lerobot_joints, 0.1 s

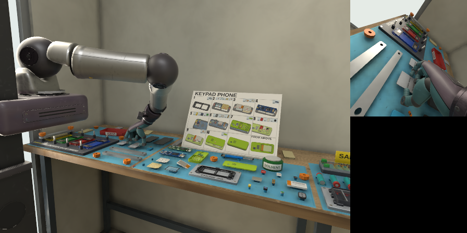R joints 64 95 67 93 -57 53 -79, 473 -30 806, 0 0 -100, -1 100 0, 23, tips 17 20 107, 17 72 108, 6 44 70, -10 40 62, -21 39 56. Torso joints 766. Base. Camera -368 -639 1130, 89 43 -17, 44 -90 2
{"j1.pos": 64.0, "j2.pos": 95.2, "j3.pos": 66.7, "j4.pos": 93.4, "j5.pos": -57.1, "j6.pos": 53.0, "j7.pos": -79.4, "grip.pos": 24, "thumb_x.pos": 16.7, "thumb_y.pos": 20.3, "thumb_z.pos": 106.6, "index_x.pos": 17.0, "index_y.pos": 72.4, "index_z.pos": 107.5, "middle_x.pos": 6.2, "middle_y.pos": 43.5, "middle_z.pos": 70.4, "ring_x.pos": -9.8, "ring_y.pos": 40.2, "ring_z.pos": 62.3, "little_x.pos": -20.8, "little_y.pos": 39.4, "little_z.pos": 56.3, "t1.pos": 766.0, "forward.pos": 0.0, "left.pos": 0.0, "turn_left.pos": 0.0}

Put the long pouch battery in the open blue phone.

{"j1.pos": 64.1, "j2.pos": 94.9, "j3.pos": 66.8, "j4.pos": 93.6, "j5.pos": -57.0, "j6.pos": 53.1, "j7.pos": -79.2, "grip.pos": 8, "thumb_x.pos": 17.3, "thumb_y.pos": 26.0, "thumb_z.pos": 104.6, "index_x.pos": 17.7, "index_y.pos": 66.1, "index_z.pos": 105.5, "middle_x.pos": 6.2, "middle_y.pos": 43.5, "middle_z.pos": 67.4, "ring_x.pos": -9.8, "ring_y.pos": 40.2, "ring_z.pos": 59.3, "little_x.pos": -20.4, "little_y.pos": 40.2, "little_z.pos": 54.8, "t1.pos": 766.0, "forward.pos": 0.0, "left.pos": -0.1, "turn_left.pos": 0.0}
